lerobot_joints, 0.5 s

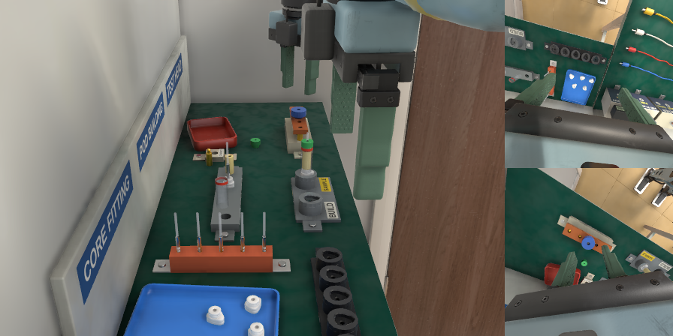R joints 77 67 -64 97 -102 88 166, 466 -435 910, 0 0 -100, -66 75 0, 44. L joints 101 22 -75 98 -96 103 -106, 468 71 1022, 0 0 -100, 0 100 0, 110. Torso joints 465. Base. Camera 553 461 1206, 0 -89 -46, -100 1 -1
{"right_j1.pos": 77.0, "right_j2.pos": 67.3, "right_j3.pos": -63.5, "right_j4.pos": 97.0, "right_j5.pos": -102.2, "right_j6.pos": 88.0, "right_j7.pos": 165.7, "right_grip.pos": 40, "left_j1.pos": 100.6, "left_j2.pos": 22.5, "left_j3.pos": -75.1, "left_j4.pos": 98.4, "left_j5.pos": -96.0, "left_j6.pos": 102.7, "left_j7.pos": -105.7, "left_grip.pos": 100, "t1.pos": 465.4, "forward.pos": 0.0, "left.pos": 0.0, "turn_left.pos": 0.0}

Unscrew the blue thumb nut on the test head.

{"right_j1.pos": 75.4, "right_j2.pos": 67.1, "right_j3.pos": -64.0, "right_j4.pos": 96.3, "right_j5.pos": -103.0, "right_j6.pos": 86.0, "right_j7.pos": 166.2, "right_grip.pos": 35, "left_j1.pos": 100.6, "left_j2.pos": 22.4, "left_j3.pos": -75.1, "left_j4.pos": 98.4, "left_j5.pos": -96.0, "left_j6.pos": 102.7, "left_j7.pos": -105.7, "left_grip.pos": 100, "t1.pos": 465.4, "forward.pos": -0.1, "left.pos": -0.1, "turn_left.pos": 0.0}
